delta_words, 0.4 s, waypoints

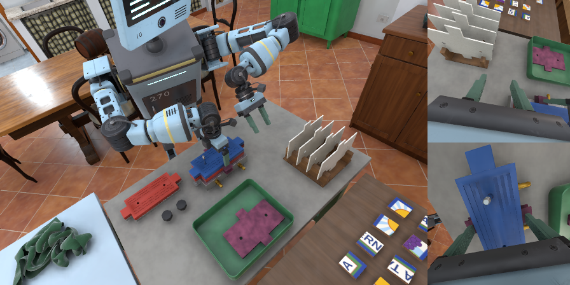R -90 723 596, 0 100 0, 61 0 -79, 110. L 94 644 650, 39 77 -51, -79 -1 -61, 52. Base. Camera 810, -11 73 67, 99 14 0

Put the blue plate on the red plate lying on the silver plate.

R down 9 tipaway 0 open 1 L down 1 away 1 tipaway 0 B500500500
